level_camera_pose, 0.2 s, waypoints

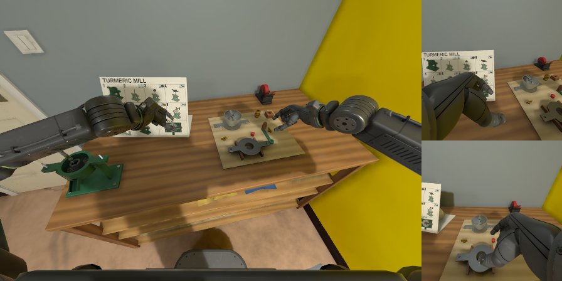R 231 350 384, -60 79 11, 17 -1 99, 30, tips 13 10 104, 12 69 105, 5 36 62, -9 34 55, -18 32 50. L -129 331 365, 59 79 18, 31 -1 -95, 30, tips 13 -10 105, 13 -68 105, 6 -37 63, -8 -34 56, -18 -33 50. Base. Head 0 49. Camera 597, 0 76 65, 100 0 0
R558587346440579511517499599030t500500500i500500500m500500500r500500500l500500500 L468583341559579518531499405030t500500500i500500500m500500500r500500500l500500500 B500500500 E500500

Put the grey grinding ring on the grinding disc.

R563601353442581504505499600030 L480593345557580517528500404030
